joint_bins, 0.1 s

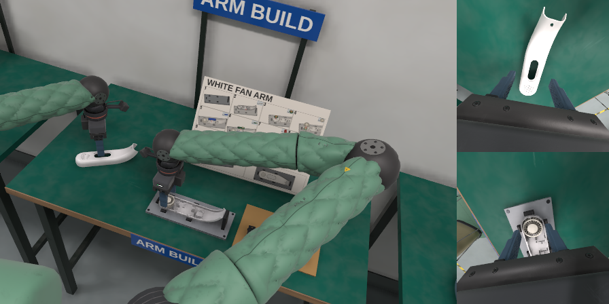R joints -43 106 32 131 91 -73 3, 550 -417 49, -1 0 -100, 73 -68 -1, 50. L joints 93 -1 -97 72 95 -84 153, 804 -272 73, 0 0 -100, -99 16 0, 70. Torso joints 558. Base. Camera -143 -172 964, 61 -38 -69, -41 -90 13

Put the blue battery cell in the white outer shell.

138 115 127 129 129 116 121 66 128 128 128 128 128 128 128 161 128 128 128 128
